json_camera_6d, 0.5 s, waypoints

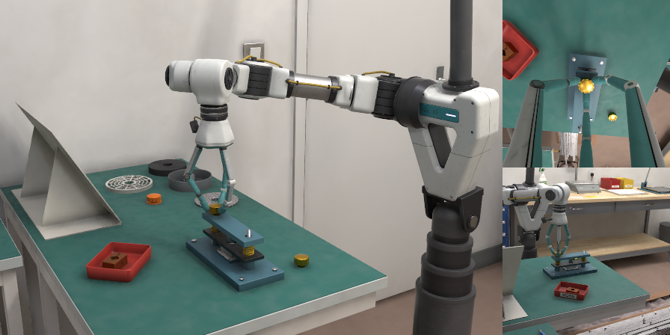R -79 88 1397, 0 95 30, 99 -4 12, 26, tips 0 -19 199, 17 9 199, -17 10 199. Camera 607, -1 -95 -30
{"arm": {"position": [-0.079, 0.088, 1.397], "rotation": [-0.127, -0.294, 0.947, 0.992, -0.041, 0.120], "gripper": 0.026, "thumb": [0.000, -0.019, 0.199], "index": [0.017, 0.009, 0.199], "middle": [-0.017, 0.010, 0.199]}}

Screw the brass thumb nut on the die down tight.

{"arm": {"position": [-0.079, 0.087, 1.397], "rotation": [0.403, -0.274, 0.873, 0.915, 0.112, -0.387], "gripper": 0.011, "thumb": [0.000, -0.007, 0.195], "index": [0.000, 0.000, 0.193], "middle": [-0.001, -0.003, 0.192]}}
